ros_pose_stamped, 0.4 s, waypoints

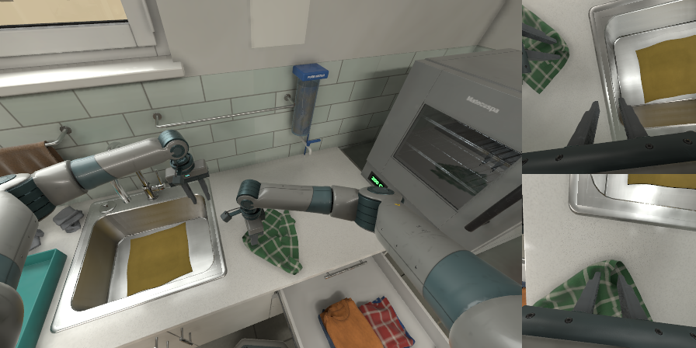R 516 58 942, 0 0 -100, 94 35 0, 35. L 605 260 1055, 3 -10 -99, -34 94 -10, 40. Base. Head 3 45. Camera 139 7 1668, 70 4 -71, 5 -100 0
right_pose: {position: {x: 0.5158, y: 0.0583, z: 0.9420}, orientation: {x: -0.572, y: -0.820, z: 0.002, w: 0.001}}
right_gripper: {position: 0.0349}
left_pose: {position: {x: 0.6049, y: 0.2597, z: 1.0553}, orientation: {x: -0.171, y: 0.984, z: -0.051, w: 0.007}}
left_gripper: {position: 0.0404}
base: {forward: 0.0000, left: 0.0000, turn_left: 0.000}
head: {pan: 0.054, tilt: 0.784}

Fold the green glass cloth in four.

right_pose: {position: {x: 0.5477, y: 0.0385, z: 0.9834}, orientation: {x: -0.548, y: -0.837, z: -0.003, w: 0.005}}
right_gripper: {position: 0.0379}
left_pose: {position: {x: 0.5979, y: 0.2413, z: 1.0501}, orientation: {x: -0.180, y: 0.983, z: -0.047, w: 0.008}}
base: {forward: 0.0000, left: -0.0001, turn_left: 0.000}
